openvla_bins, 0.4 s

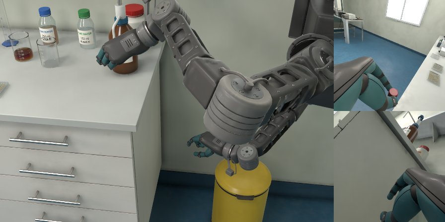R 101 145 1507, -61 31 73, -56 -82 -13, 16, tips 15 25 124, 16 69 125, 6 43 75, -10 40 66. L -163 -139 1061, -46 29 84, 73 -42 55, 6, tips 16 -33 124, 15 -62 125, 7 -45 63, -10 -43 55. Base. Camera 1633, -1 -81 -59

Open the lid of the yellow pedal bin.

128 128 128 128 128 128 43 128 128 128 128 128 128 128 128 128 128 128 128 128 128 128 128 128 128 0 128 128 128 128 128 128 128 128 128 128 128 128 58 108 130
